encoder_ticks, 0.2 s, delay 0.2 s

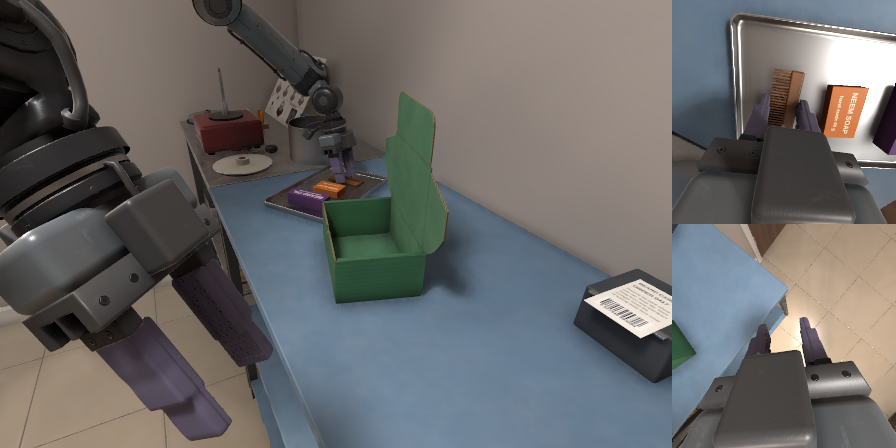R joints 1 70 -54 122 -5 -58 94, 352 -343 232, 50 -15 -85, -24 -97 3, 44. L joints 14 29 11 30 -44 -31 -22, 406 509 22, 23 -15 -96, -57 -82 0, 39. Torso joints 744. Base. Camera 430 -500 425, -5 87 -48, 100 4 -2
2063,2849,1430,3440,1987,1390,3114,44,2211,2376,2174,2391,1548,1696,1797,39,744,0,0,2048

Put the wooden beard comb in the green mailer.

2063,2849,1430,3440,1987,1390,3114,44,2142,2380,2202,2535,1491,1647,1889,38,744,0,0,2048
